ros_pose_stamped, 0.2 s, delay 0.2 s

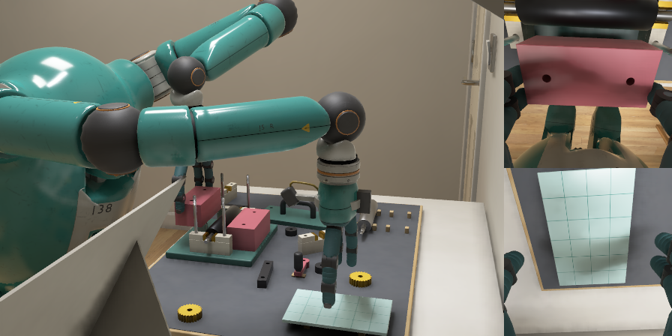R 652 -140 888, 1 0 -100, -14 99 0, 120, tips 0 -69 145, 12 68 147, -12 67 147. L 295 49 911, 0 -1 -100, 14 -99 1, 104, tips 0 61 146, 12 -60 147, -12 -60 147. Base. Camera 898 -932 1285, -42 87 -27, 90 43 -2
right_pose: {position: {x: 0.6521, y: -0.1401, z: 0.8878}, orientation: {x: -0.070, y: 0.998, z: 0.000, w: 0.003}}
right_gripper: {position: 0.1198}
right_thumb: {thumb_x: 0.0000, thumb_y: -0.0693, thumb_z: 0.1451}
right_index: {index_x: 0.0115, index_y: 0.0678, index_z: 0.1465}
right_middle: {middle_x: -0.0115, middle_y: 0.0674, middle_z: 0.1466}
left_pose: {position: {x: 0.2947, y: 0.0487, z: 0.9107}, orientation: {x: 0.998, y: 0.070, z: 0.000, w: 0.003}}
left_gripper: {position: 0.1038}
left_thumb: {thumb_x: 0.0000, thumb_y: 0.0609, thumb_z: 0.1464}
left_index: {index_x: 0.0115, index_y: -0.0601, index_z: 0.1471}
left_middle: {middle_x: -0.0115, middle_y: -0.0599, middle_z: 0.1471}
base: {forward: 0.0000, left: 0.0000, turn_left: 0.000}

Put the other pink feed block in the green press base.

right_pose: {position: {x: 0.6521, y: -0.1401, z: 0.8875}, orientation: {x: -0.070, y: 0.998, z: 0.000, w: 0.003}}
right_thumb: {thumb_x: 0.0000, thumb_y: -0.0692, thumb_z: 0.1452}
right_index: {index_x: 0.0115, index_y: 0.0681, index_z: 0.1463}
right_middle: {middle_x: -0.0115, middle_y: 0.0680, middle_z: 0.1464}
left_pose: {position: {x: 0.2939, y: 0.0513, z: 0.8863}, orientation: {x: 0.998, y: 0.070, z: 0.000, w: 0.003}}
left_gripper: {position: 0.0888}
left_thumb: {thumb_x: 0.0000, thumb_y: 0.0307, thumb_z: 0.1464}
left_index: {index_x: 0.0115, index_y: -0.0351, index_z: 0.1481}
left_middle: {middle_x: -0.0115, middle_y: -0.0349, middle_z: 0.1481}
base: {forward: 0.0001, left: -0.0001, turn_left: 0.000}
